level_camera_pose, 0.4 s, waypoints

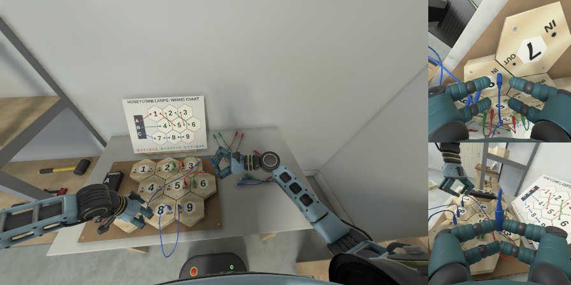R -12 485 322, -96 25 14, 7 -27 96, 5, tips 19 -10 108, 19 11 108, -19 5 106, -19 -5 106. L -269 584 174, 16 97 20, -77 0 64, 24, tips 19 20 109, 19 -20 109, -19 -20 109, -19 20 109. Base. Head -5 48. Camera 670, 0 74 67, 100 0 0
R497621331404525514507473596005t500500500i500500500m500500500r500500500 L433646293516597520423500564024t500500500i500500500m500500500r500500500 B500500500 E500500

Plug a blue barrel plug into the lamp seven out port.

R497621331404525514507473596000t500507495i500489492m500491493r500509493 L454614305531591528430502571024
